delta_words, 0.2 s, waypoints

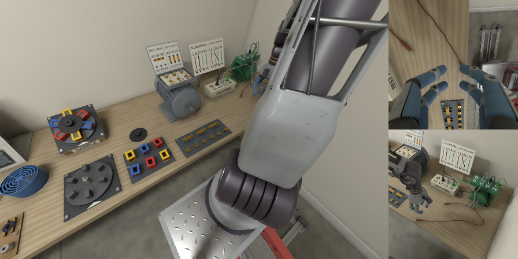R 341 394 551, 1 100 -3, 51 -3 -86, 24, tips 19 -20 146, 18 20 147, -18 20 146, -18 -19 146. Base. Camera 525, 0 78 63, 100 0 0

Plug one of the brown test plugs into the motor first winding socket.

R right 1 down 7 near 22 tipaway 1 ccw 9 close 1t500500500i500500500m500500500r500500500 B500500500
